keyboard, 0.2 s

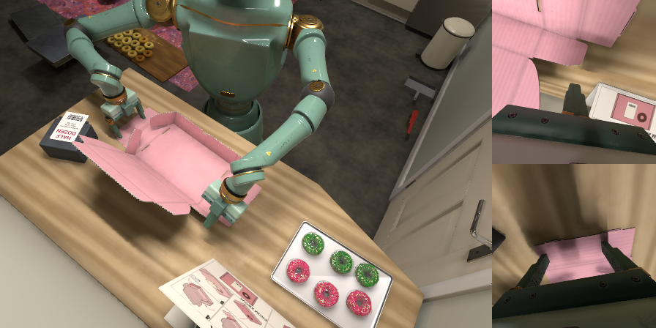R -338 857 667, 11 99 -8, 58 0 82, 100. L -37 790 288, -45 83 -33, 76 16 -63, 0. Base. Camera 873, 7 85 52, 100 -8 0

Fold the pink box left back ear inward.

R> d1 f1 w1 L> a2 f24 w10
